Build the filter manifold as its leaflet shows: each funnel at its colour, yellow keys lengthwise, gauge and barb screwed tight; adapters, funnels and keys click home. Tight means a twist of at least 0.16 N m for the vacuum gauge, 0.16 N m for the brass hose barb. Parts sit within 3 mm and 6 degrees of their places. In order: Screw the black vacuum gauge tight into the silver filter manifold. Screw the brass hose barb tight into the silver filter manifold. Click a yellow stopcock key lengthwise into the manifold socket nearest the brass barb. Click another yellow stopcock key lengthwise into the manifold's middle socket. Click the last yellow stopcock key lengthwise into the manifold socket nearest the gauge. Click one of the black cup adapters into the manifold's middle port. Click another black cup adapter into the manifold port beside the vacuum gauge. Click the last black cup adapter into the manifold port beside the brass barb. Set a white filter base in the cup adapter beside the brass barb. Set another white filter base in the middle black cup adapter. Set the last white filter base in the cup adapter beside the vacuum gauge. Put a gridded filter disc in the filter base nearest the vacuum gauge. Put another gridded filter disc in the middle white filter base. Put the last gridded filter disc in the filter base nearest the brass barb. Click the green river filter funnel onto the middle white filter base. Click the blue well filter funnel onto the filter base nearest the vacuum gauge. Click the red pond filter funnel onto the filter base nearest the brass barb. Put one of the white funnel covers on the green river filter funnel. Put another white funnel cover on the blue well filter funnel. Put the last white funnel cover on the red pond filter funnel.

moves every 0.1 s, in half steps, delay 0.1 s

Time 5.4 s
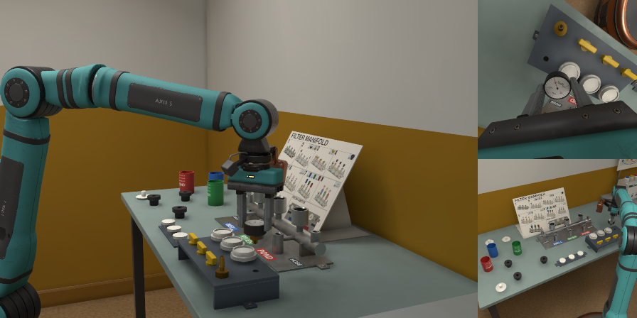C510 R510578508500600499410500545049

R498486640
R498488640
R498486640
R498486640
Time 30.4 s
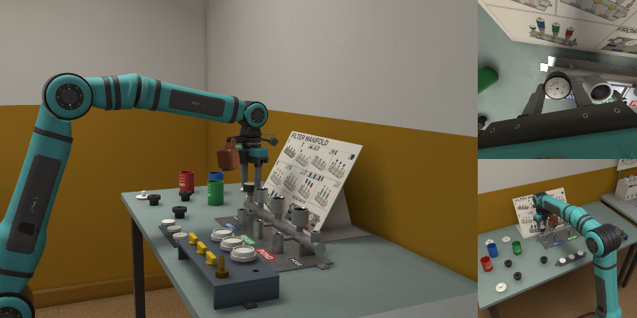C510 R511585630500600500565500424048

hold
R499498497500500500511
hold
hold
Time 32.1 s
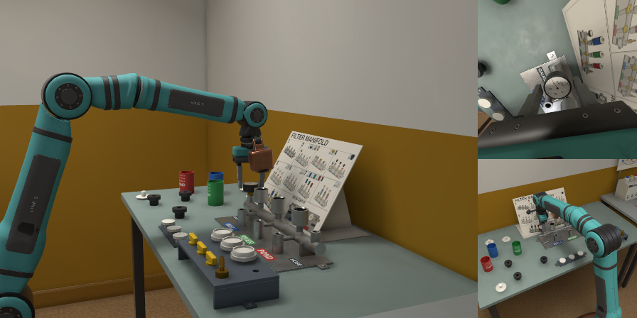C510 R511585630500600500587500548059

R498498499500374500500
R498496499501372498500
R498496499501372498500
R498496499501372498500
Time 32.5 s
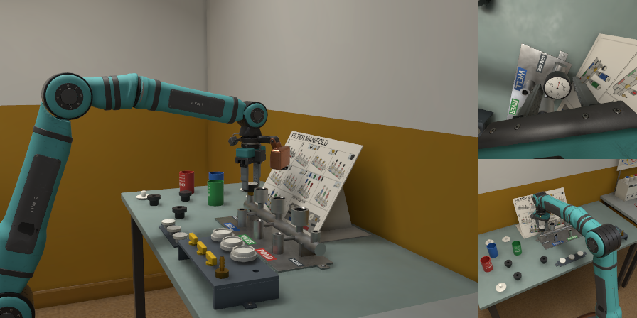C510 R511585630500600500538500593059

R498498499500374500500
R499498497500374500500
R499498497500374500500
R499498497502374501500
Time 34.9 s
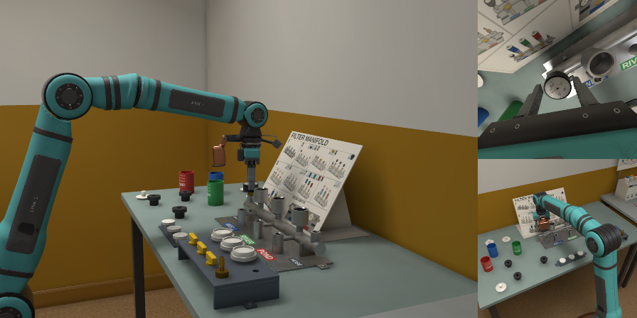C510 R511585630499600500504500400049

hold
hold
R498498499500500500494
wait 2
R498498499500546500500
R498498499500590500500
R498498499500626500500
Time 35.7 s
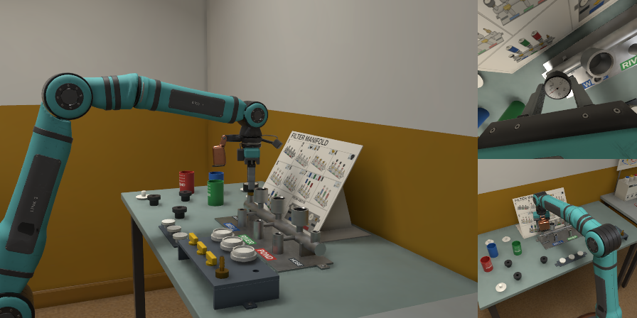C510 R511585630500600500482500402049

R498498499500632500500
R498498499500634500500
R498498499500632500500
R498498499500632500500
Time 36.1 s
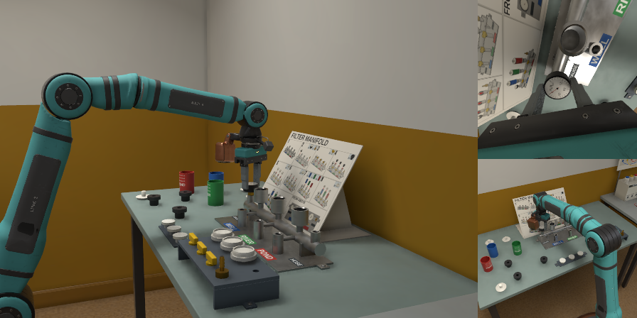C510 R511585630500600500416500445049

R498498499500632500500
R498498499500634500500
R498498499500634500500
R498498499500634500500
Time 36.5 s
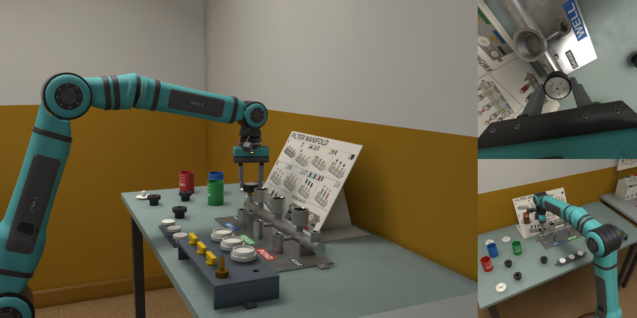C510 R511585630500600500401500513049

R498498499500632500500
R498498499500632500500
R498498499500632500500
R498498499500634500500
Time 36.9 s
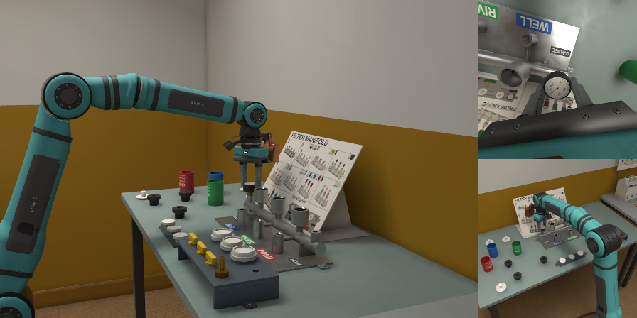C510 R511585630501600500441500581049

R498498499500634500500
R498498499500634500500
R498498499500630500500
R499498497500614500500
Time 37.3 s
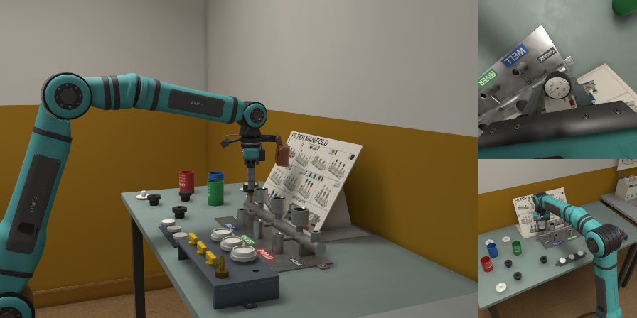C510 R511585630500600500519500598049

R499498497500594500500
R499498497500572500500
R498498499500552500500
R498498499500530500500
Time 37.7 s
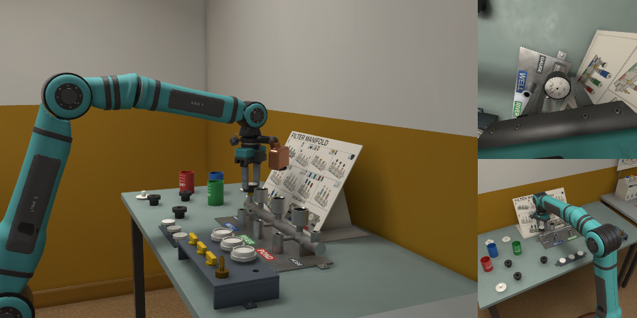C510 R511585630500600499568500573049

hold
hold
hold
R499498497500530500500
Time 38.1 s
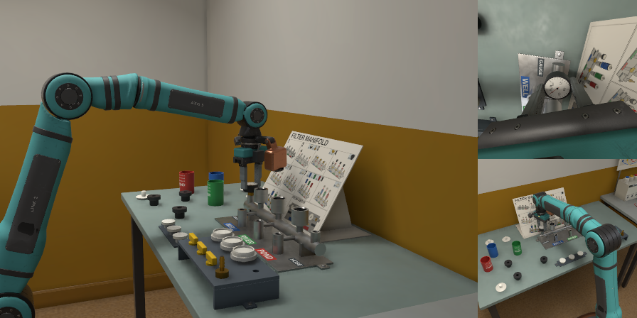C510 R511585630500600499574500567049

R499498497500554500500
R499498497500552500500
hold
hold
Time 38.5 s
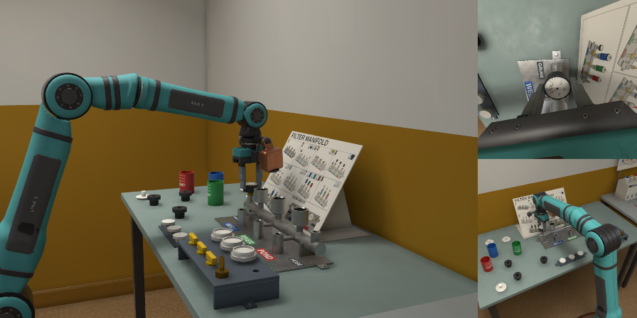C510 R511585630500600499588500548049

hold
hold
R498498499500502500519
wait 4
R499498497
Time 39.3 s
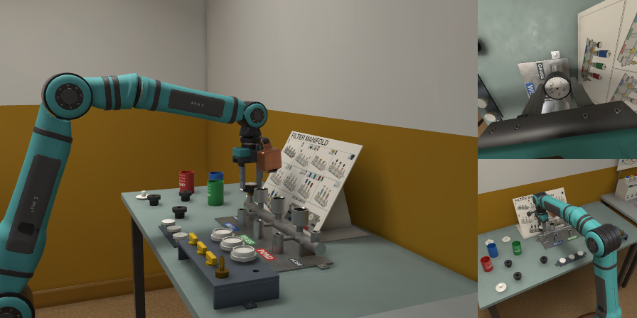C510 R511585630500600499589500546059

hold
hold
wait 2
R499468497
R499442493
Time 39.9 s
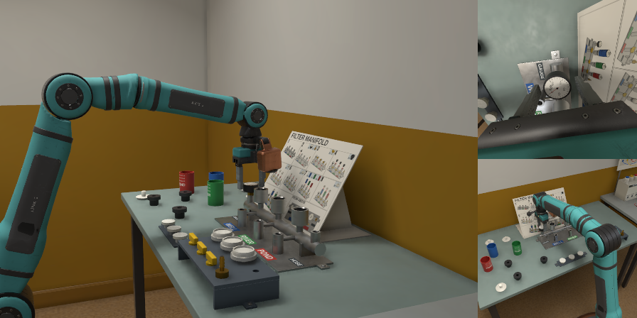C510 R511585630500600499589500546068

R496428475501498498500
R491440454501496498500
R489462421500494500500
R484480396500492500500
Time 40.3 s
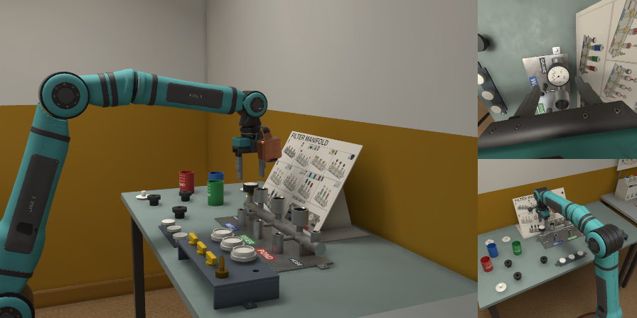C510 R510574625501600500588500547068

R484494375500490500500
R481500369500488500500
R482502367500488500500
R482502367500490500500
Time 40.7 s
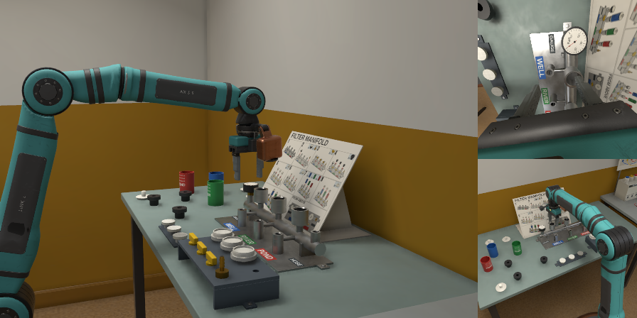C510 R508573604500600500585500553068

R482502367498490499500
R480500366498490499500
R482502367498488499500
R482502367498490499500
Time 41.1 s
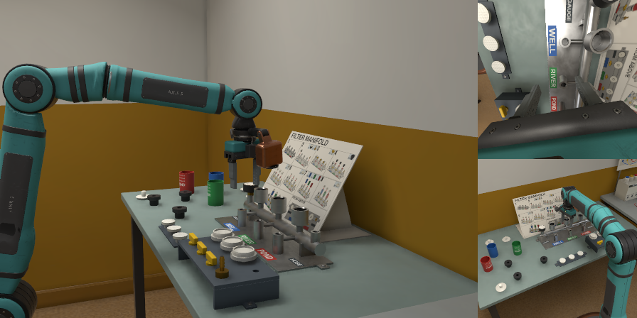C510 R505574581500600500582499558068

R482502367498490499500
R481502369497490501500
R481502369499488502500
R481502369500488500500
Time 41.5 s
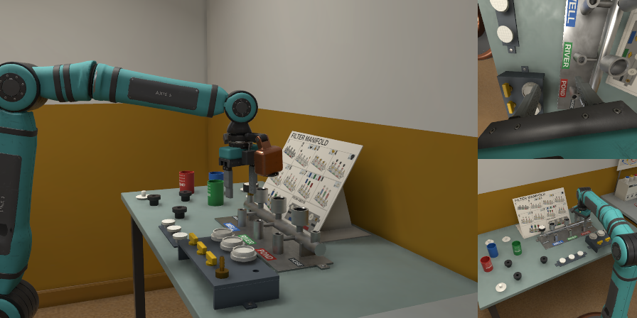C510 R502575558500600500578500563068

R482502367498490499500
R482502367498490499500
R482502367498490499500
R482502367498490499500
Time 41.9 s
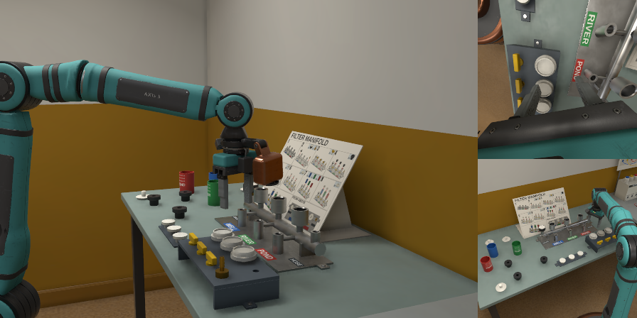C510 R499576531501600501573499569068

R481502369497490501500
R481500369497488501500
R483502370497488501500
R483502370498490499500
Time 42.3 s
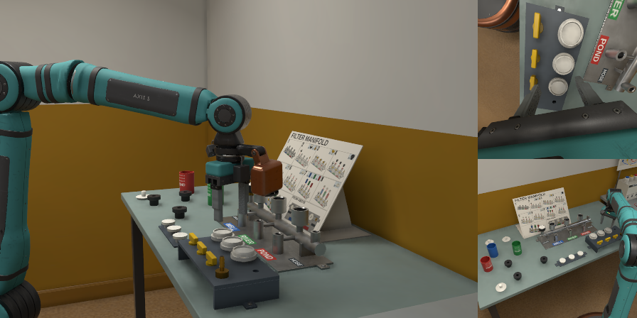C510 R496577511500600500569500573068

R481504376498490499500
R483508386500490500500
R486520413
R491528442
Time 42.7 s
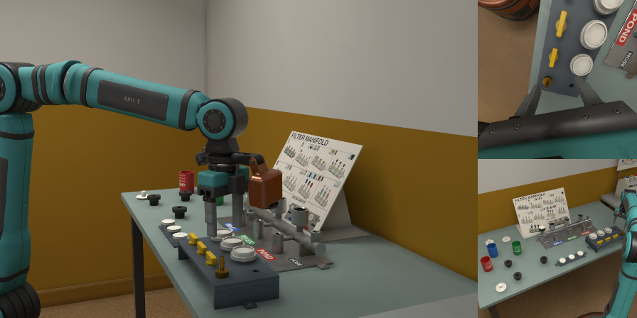C510 R493578489501600501564499577068

R495524472497498501500
hold
hold
hold
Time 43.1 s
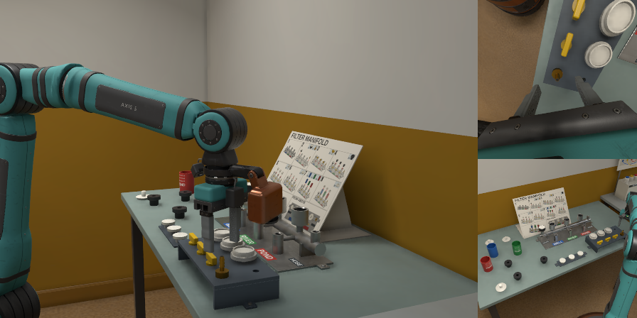C510 R493582484500600500563500578068

hold
hold
R498496504
R497496505
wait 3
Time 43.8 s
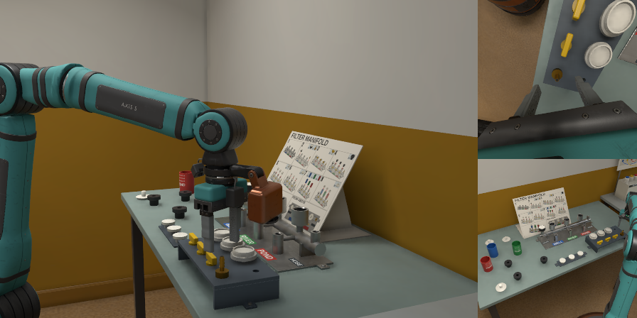C510 R493582484500600500563500578068

R499520502501500498476
R499544502
R499564502
R497566501
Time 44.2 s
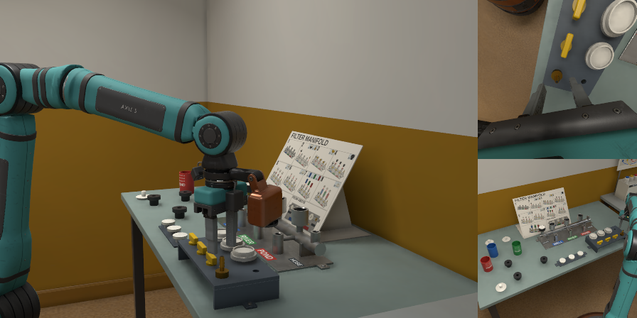C510 R493587484501600500563499578044

R497556501
R497542501
R497522501
R497508501
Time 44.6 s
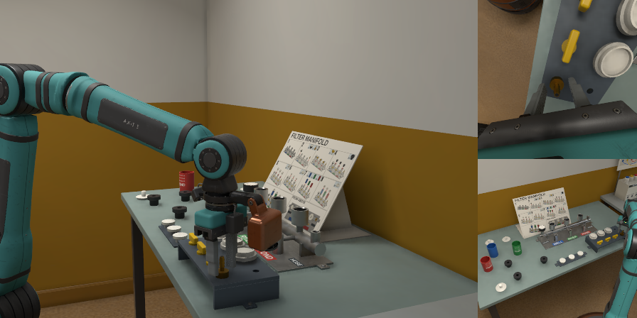C510 R493597484501600500563499578044

hold
hold
R499496502500500500478
hold
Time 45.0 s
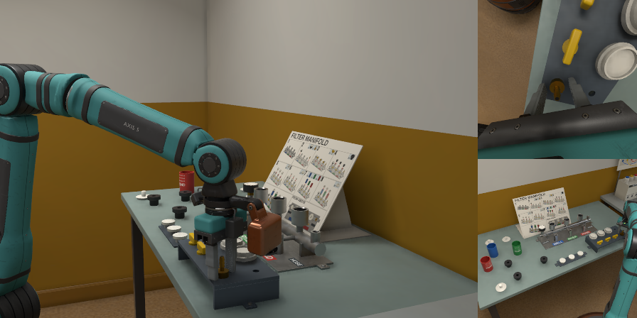C510 R493597484501600500563499578041

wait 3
R497498501500500500492
hold
hold
R501468503
R505442507
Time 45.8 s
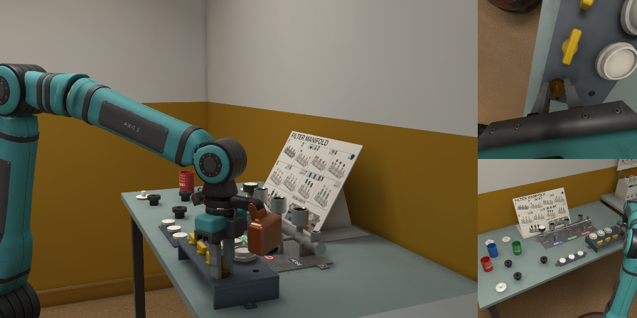C510 R493597484500600500563499578026

R521426520498500499500
R536434538
R563454560
R581470576
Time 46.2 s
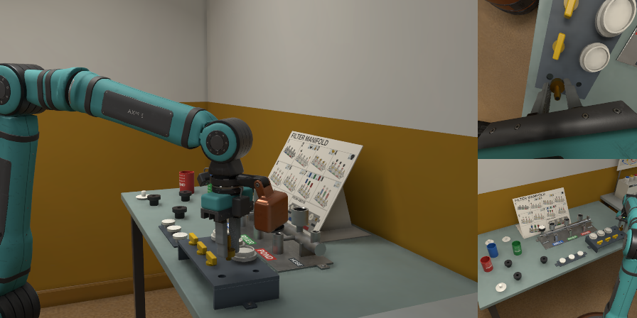C510 R499585489501600499563500578026

R592482589
R595484593
R595486593
R596486591
